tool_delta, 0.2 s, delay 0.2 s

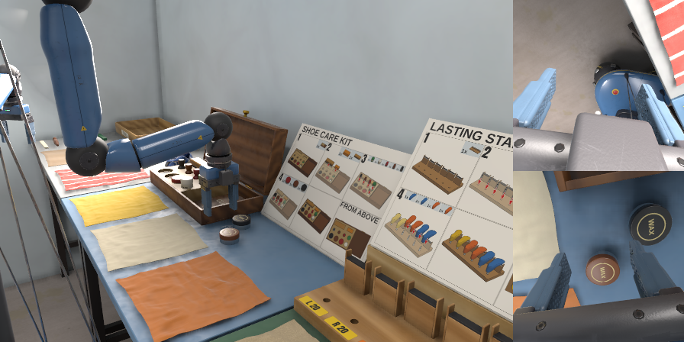R -99 470 1116, 0 100 0, 84 0 54, 68. L -845 381 1534, 0 100 0, 98 0 -21, 94. Base. Camera 548, 0 31 95, 100 0 0

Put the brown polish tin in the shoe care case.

R451497537500499500500 B500500500
